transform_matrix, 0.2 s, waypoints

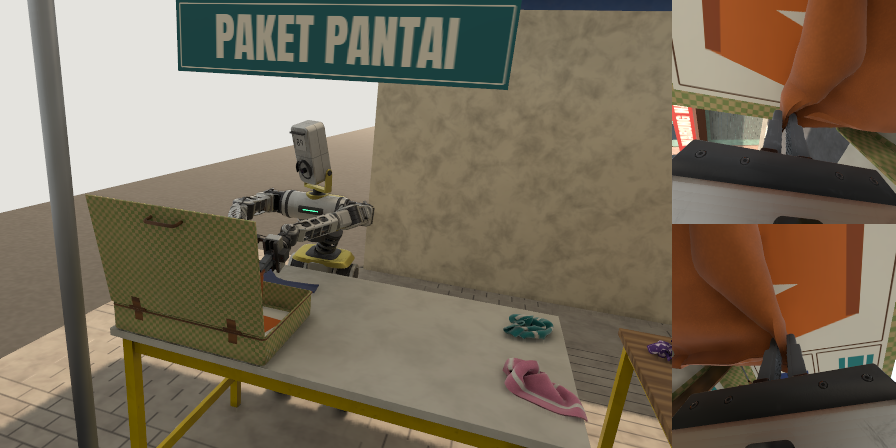R 805 -68 268, 97 1 -26, 26 0 97, 9. L 803 126 267, 96 1 -26, -26 0 -96, 7. Base. Camera 1964 747 808, -91 -31 -28, -34 94 6
right matrix: -0.012 0.262 0.965 0.805 1.000 0.000 0.013 -0.068 0.003 0.965 -0.262 0.268; gripper: 0.009
left matrix: 0.006 -0.264 0.965 0.803 -1.000 0.002 0.007 0.126 -0.004 -0.965 -0.264 0.267; gripper: 0.007
base: 0.000 0.000 0.000

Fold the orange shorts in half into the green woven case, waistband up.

right matrix: -0.012 0.266 0.964 0.805 1.000 -0.001 0.013 -0.068 0.004 0.964 -0.266 0.269; gripper: 0.005
left matrix: 0.008 -0.265 0.964 0.802 -1.000 -0.002 0.008 0.125 0.000 -0.964 -0.265 0.268; gripper: 0.006
base: -0.001 0.000 -0.001
